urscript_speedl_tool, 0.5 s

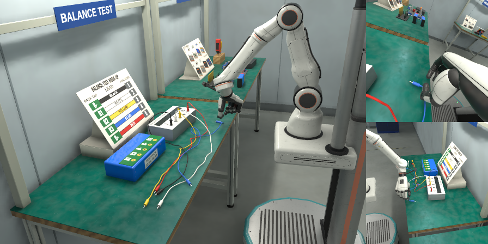R 194 711 1602, -17 97 14, 62 -1 79, 6, tips 24 47 154, 25 87 156, 9 61 105, -14 57 94, -30 56 85. Base. Camera 756, -2 42 91, 100 5 0

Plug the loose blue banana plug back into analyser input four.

speedl(in_tool([-0.004, -0.005, 0.004, 0.02, -0.01, -0.06]), a=5)
rq_move(243)
set_thumb([0.000, 0.000, 0.000])
set_index([0.000, 0.000, 0.000])
set_middle([0.000, 0.000, 0.000])
set_ring([0.000, 0.000, 0.000])
set_little([0.000, 0.000, 0.000])
set_base([0.000, 0.000, 0.000])
